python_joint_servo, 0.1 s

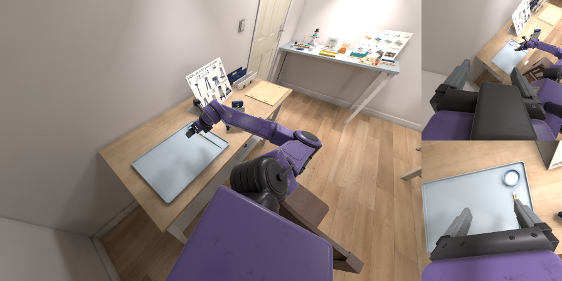R joints 124 122 59 132 38 81 3, 416 -477 151, 57 -11 -81, -19 -98 0, 94. L joints 165 -11 -25 16 122 -139 13, 400 41 789, 44 -61 -65, -89 -39 -23, 94. Torso joints 736. Base. Head -60 48. Camera 90 -68 650, 33 -57 -75, -86 -50 0
right.servo_j([2.171, 2.128, 1.029, 2.307, 0.664, 1.418, 0.048])
right.gripper.move(0.094)
left.servo_j([2.883, -0.188, -0.438, 0.273, 2.134, -2.427, 0.235])
left.gripper.move(0.094)
torso.move(0.736)
base.move(0.000, 0.000, 0.000)
head.move(-1.044, 0.843)

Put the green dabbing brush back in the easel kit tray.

right.servo_j([2.174, 2.118, 1.034, 2.315, 0.666, 1.432, 0.055])
left.servo_j([2.882, -0.187, -0.437, 0.269, 2.134, -2.427, 0.238])
